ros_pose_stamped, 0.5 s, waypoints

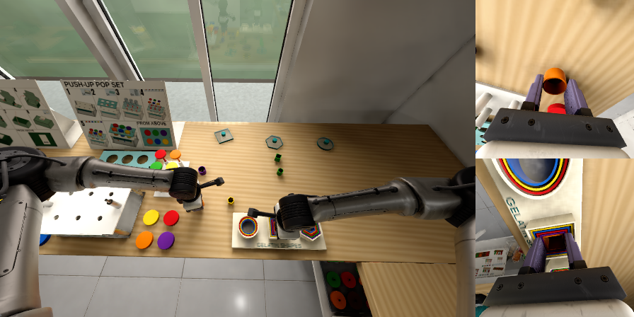R 340 -125 58, 0 0 -100, 100 8 0, 35. L 399 176 37, 0 0 -100, -94 -33 0, 38. Base. Camera 229 7 627, 54 5 -84, 10 -100 0
right_pose: {position: {x: 0.3399, y: -0.1249, z: 0.0578}, orientation: {x: 0.677, y: 0.736, z: 0.000, w: 0.000}}
right_gripper: {position: 0.0354}
left_pose: {position: {x: 0.3993, y: 0.1760, z: 0.0366}, orientation: {x: -0.815, y: 0.580, z: -0.002, w: 0.001}}
left_gripper: {position: 0.0383}
base: {forward: 0.0000, left: 0.0000, turn_left: 0.000}

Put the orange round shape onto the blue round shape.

right_pose: {position: {x: 0.3786, y: -0.1268, z: 0.0813}, orientation: {x: 0.694, y: 0.719, z: 0.000, w: 0.000}}
right_gripper: {position: 0.0314}
left_pose: {position: {x: 0.3939, y: 0.1605, z: 0.0869}, orientation: {x: -0.815, y: 0.580, z: -0.001, w: 0.001}}
left_gripper: {position: 0.0371}
